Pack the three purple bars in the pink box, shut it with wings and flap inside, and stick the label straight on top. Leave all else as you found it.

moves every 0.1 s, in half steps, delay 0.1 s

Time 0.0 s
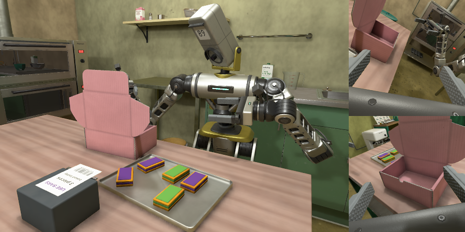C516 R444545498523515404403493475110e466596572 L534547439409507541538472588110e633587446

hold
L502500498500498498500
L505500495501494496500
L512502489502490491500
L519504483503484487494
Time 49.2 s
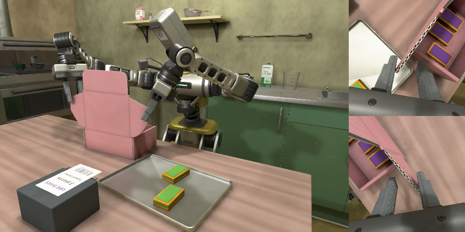C516 R412546454519595476422499437032e405523533 L478551422450586503505500600031e562532454

R505500511500500500497 L506498509500500500497
L503500503
R500500502500500500497 L502500502500500500497
L500500500
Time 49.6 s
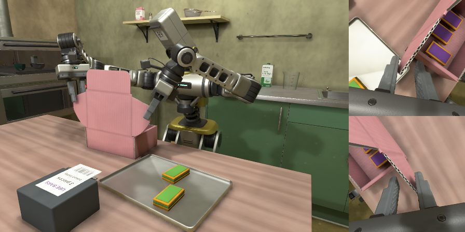C516 R414546456519595476422499437026e403524535 L479551424450586502505500600025e565533453

R498500500500500498497 L500500500500500500497
hold
R500500500500500500497 L500500500500500500497
hold
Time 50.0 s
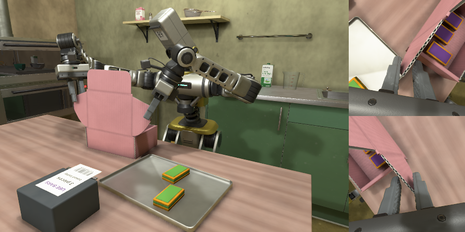C516 R413546456520595476422500437020e403524535 L479551424450587502505500600019e565533453

R502498500500500500497 L500500500500500500497
R500498500
R500500500500500500497 L500500500500500500497
hold
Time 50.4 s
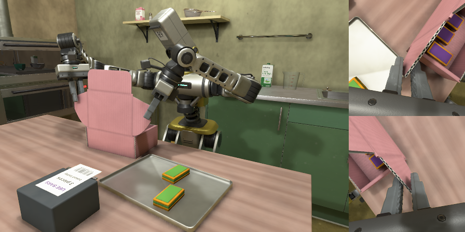C516 R414546456520595476422500437014e403524535 L479551424450587502505500600013e565533453

R500500500500500500497 L500500500500500500497
hold
R498500500500500500497 L502500498500498500497
hold
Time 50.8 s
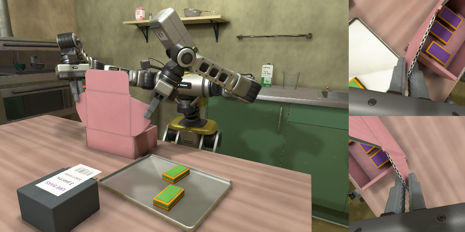C516 R414546456520595476423500437007e403524535 L479551424450586503506500600006e565533453

hold
hold
R497500503500506502500 L506500499500494498500
R499500504500512502500 L504500501500488498500
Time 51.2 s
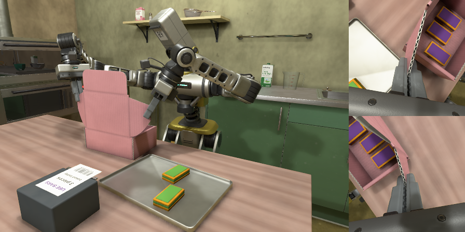C516 R414546456520595476423500436002e403524535 L478551424449586503506500600002e564533453

R501502506500520502500 L503500505500480498500
R504502507502528500500 L504500509500474498500
R508502508502534500500 L503500514500468500500
R510500510500538502500 L501500514500464500500
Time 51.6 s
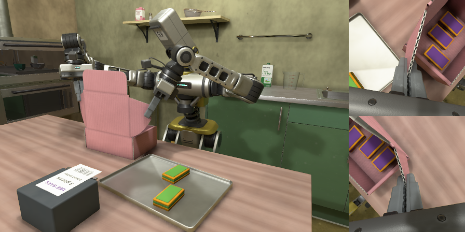C516 R416546457517595473414500448002e402524537 L478551426450586495491500600002e567533453

R510502510500538502500 L500500516500462498507
R512502508502538500500 L498500517500462498500
R512500506502538500500 L498500517500462500500
R513500505502538502500 L495502515500464500500
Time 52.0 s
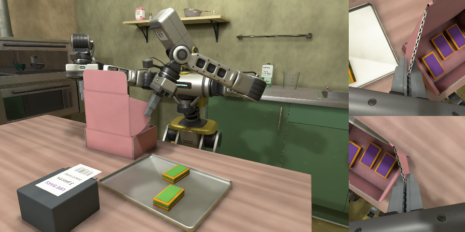C516 R418546459509595469404500473002e401524539 L478551430452586482465500594002e569532454

R513500503500538502500 L493500516500464500500
R515500503500538500500 L491500516500464500500
R515500501502536500500 L491500514500464500500
R516500500502536500500 L489500515502464500500
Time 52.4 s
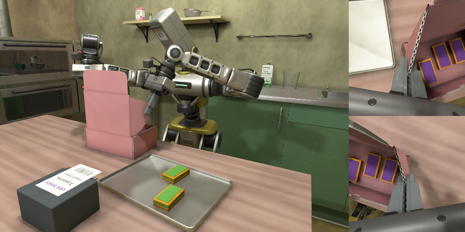C516 R421546459500595468400500500002e401523540 L476551433458586470442500581002e567529454

R516502498500536500500 L489500513500464500500
R516502496500536500500 L489500513500464500500
R516502496500536500500 L487502513500466500500
R516502498496536501500 L487502513498466502500
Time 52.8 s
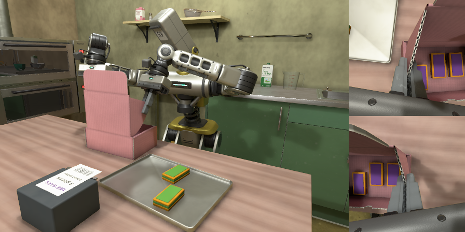C516 R425546459491595469404500527002e403521537 L474551436468586460422500563002e561526455

R517506502490532502500 L487506515493468506500
R518510506485528505500e498492509 L491510516488472509500
R517514513477520509500 L498516519480480513500
R516518517474512512500 L502520518474490514500e510502498
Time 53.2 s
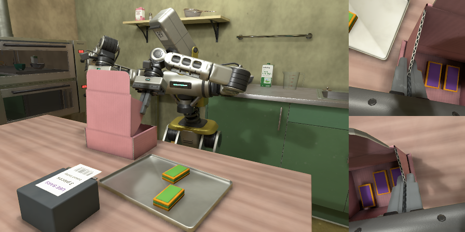C516 R428547460480591464412500548002e403519537 L472552439474581447410500544002e555524456

R513522520471504515500 L505522515472498514500
R511524520471500517500 L507524515471500517500
R510526518471500517500 L507526515471500517500
R510528518471500515500 L505528513471500515500
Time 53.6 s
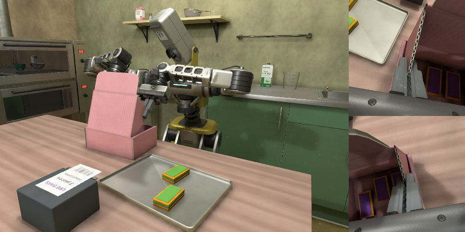C516 R431551464469578445414501551002e399521544 L473557443467563430409498541002e558526455

R507526515472500514500 L504526509472500514500
R507524513478500511500 L502524508478502511500
R506518507485500507500 L501518506485502507500
R505512505491498504500 L501512504491500504500
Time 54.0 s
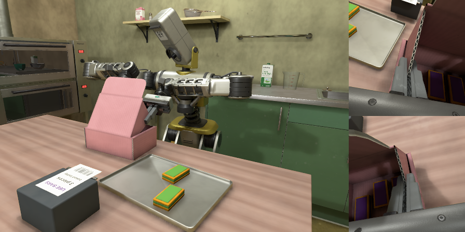C516 R432556467462561431414503550002e396526548 L474562444461543419409497542002e558530454

hold
hold
R502502500502500500500 L500502500502502500500
hold
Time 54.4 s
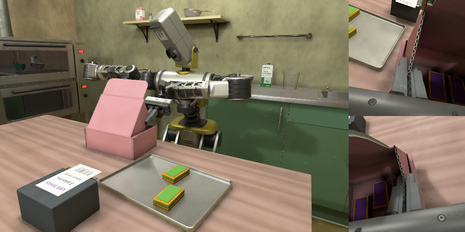C516 R433557468461558428413504550002e395528549 L474562445460540417409497542002e558532454

hold
R500502498502498500511
hold
R500500498502500500500
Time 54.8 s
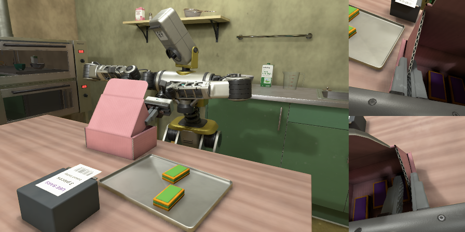C516 R433557468461558428413503549013e396528549 L474562445460540418410497542002e558532454

hold
R500498500
R504492509
R509484521500498502500
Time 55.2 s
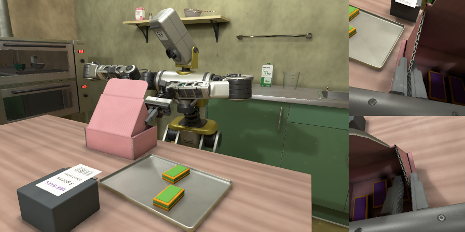C516 R433557468461559429413503550013e396527549 L474562445460540418410497543002e558532454

R509474531503490505500
R504468536506484509500 L500502500
R491464531507476511500
R480466521507470513500
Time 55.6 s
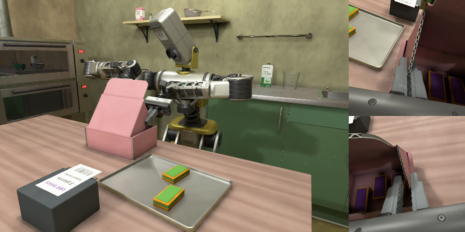C516 R434551475465559427409497542013e394525553 L474562445459540418410497543002e558532454

R472466514509468514500
R475464508510466516506
R477464497508466517500
R479464488507466515505
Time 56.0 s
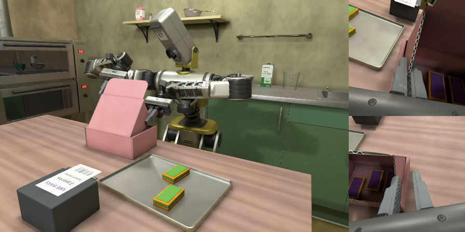C516 R429543477476560424403485518019e392526567 L474562445459540418410497543002e558532454

R482464482509466514500e502492516
R483462477510466516506e503488503
R486462472508466517500e503488493
R491464471508466517506
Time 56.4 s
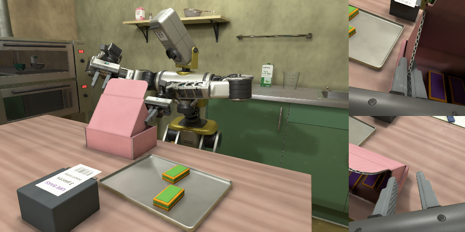C516 R425535473489563423404474493030e392525571 L474562445459540418410497543002e558532454

R502466471508466517500
R512470471508466517505
R524472470508466517500
R536474469509466514505
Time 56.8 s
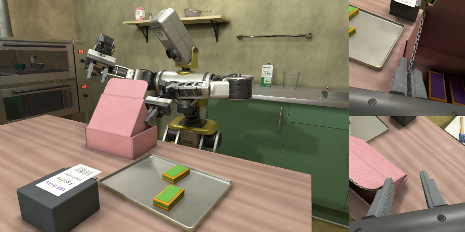C516 R426528467500567426413464467041e393522565 L474562445460540418410497543002e558532454

R548476469509466514500
R556478467508466517505
R558478468508466517500
R558478468507468515503
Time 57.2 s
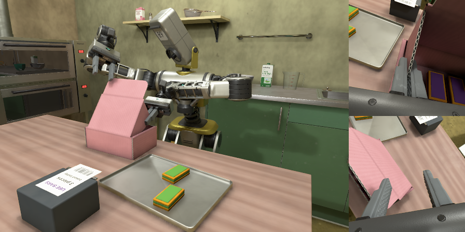C516 R437523460510572432429458444051e397517554 L474562445460540418410497543002e558532454

R559486470507468515500
R558496477507470515500
R558508483507474511500e527484463
R555520488506478509500
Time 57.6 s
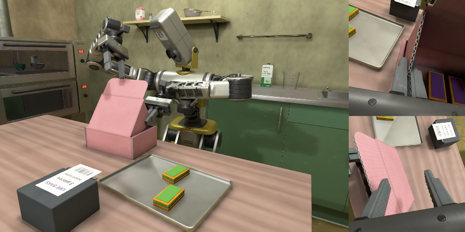C516 R450521455517578439448455427054e404512542 L474562445459540418410497543002e558532454

R546530502507484505500
R535538517509490502500
R521546520510496498500
R513558513511498493500
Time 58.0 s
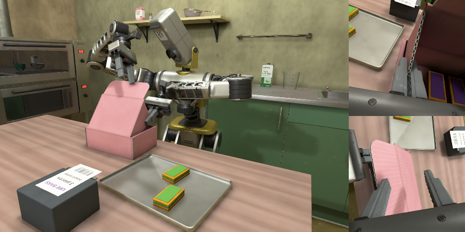C516 R459527456521581446458457420054e407511537 L474563445459540418410496543002e558532454

R502566502513500493500
R494566491517502492500
R492558483522502487500
R492550481527500484500
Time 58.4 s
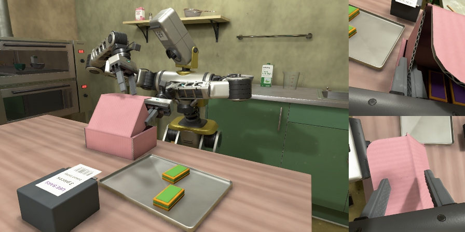C516 R459539457526586456456469416054e405516536 L474563444460540418409497542002e558532454

R492540481531500483500
R492532481531502483500
R492524483529502483500
R493520485526502486500
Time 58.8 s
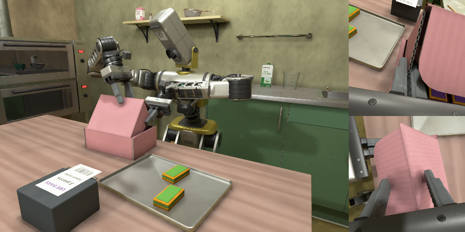C516 R458546454537590476454495411055e408521529 L474563444461540417409497542002e558532454

R493516489520502489500
R494516491513502493497
R497514495
hold
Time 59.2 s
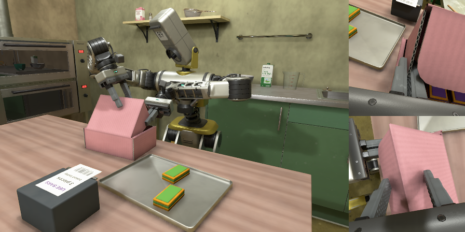C516 R457547452544589487454509412052e412522524 L474563444461540417409497542002e558532454

hold
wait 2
R498512498502500502503 L498498502502502500510
hold
hold
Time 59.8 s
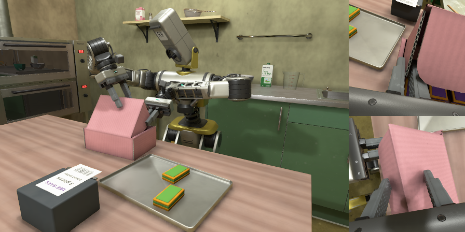C516 R457548452543589488454510412052e413522524 L474563445461541417409498542012e558532454

hold
L501500506
L508500517500500500500
R499508496500502500497 L520502532e497484503
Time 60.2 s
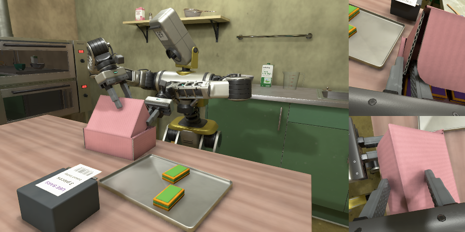C516 R457548452543589488454510412056e413522524 L475563446460541418410497543013e558532454

L533504546500502498500e499476504
R498506498502502500496 L544502531499510496500
L552498492500524498500
L557490461500532500500
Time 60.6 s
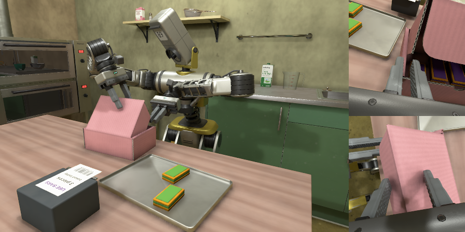C516 R457548452544589488454510412052e413523524 L482563453456541420412499548012e560529454

L562480447500536500500
L563474443500536500500e679502556
L560472446500534500500
R498504498500500500503 L548474456500528500500
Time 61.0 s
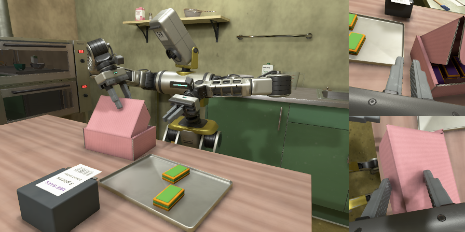C516 R457548452543589488454510412052e413523524 L495559442437541434427499568012e596529461

L532480470500520500500
L517490484500510500500
R498504498500502500497 L506498492500504500500
hold
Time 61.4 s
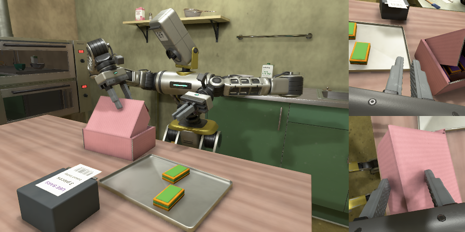C516 R457548452544589488454510412055e413523524 L501555436429541442436499577012e612531471

hold
hold
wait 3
L494504493504498499503
L486508485508496498514
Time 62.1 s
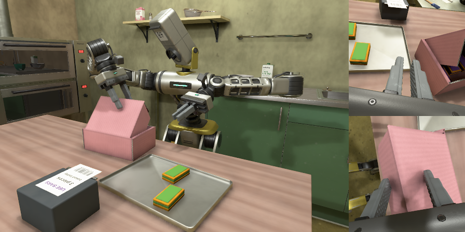C516 R457548452544589488454510412053e413523524 L501555436429541442436499577012e612531471

L473512469516492496500
L464516457521488495520
L457520446527486492500e437472465
L454522443531486491520e427470467
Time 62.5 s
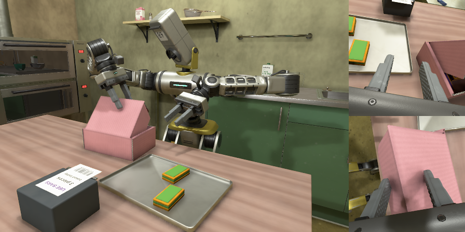C516 R457548452544589488454510412053e413523524 L496558430433548443432493573046e605529466

L454520443531486491500e422474470
L455520445531486491520
L458520450533486491500
L462522457532488489517
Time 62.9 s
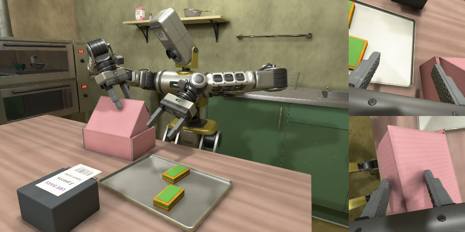C516 R457548452544589488454510412053e413523524 L487562418443565450424481562086e589524459

L463524465532492487500
L466526475531492485505
L468524485531494485500
L470524492531496483500
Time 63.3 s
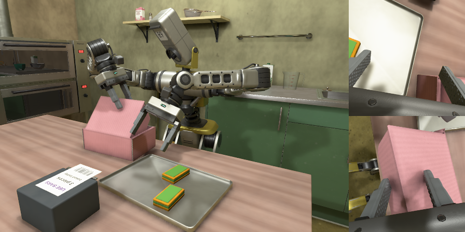C516 R457548452544589488454510412053e413523524 L479567410453581464418475551108e572524455

L472524502529498483500
L472524510529498483500
L473522518529498481500
L475520524525500484500
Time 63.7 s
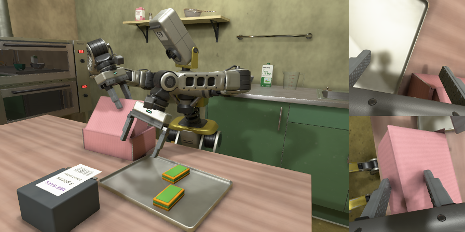C516 R457548452544589487454510412053e413523524 L472572410464592483414474544108e555526455

L479516527514500491500
L485516526
L493510522
L500504516500500500500
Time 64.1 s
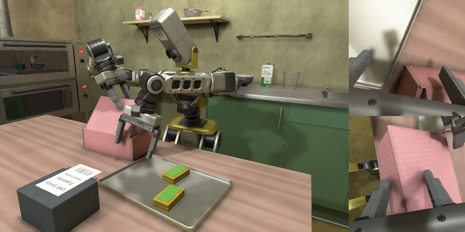C516 R457548452544589487454510412053e413523524 L468576416472596495412476541108e545528457

L502500510
hold
hold
hold
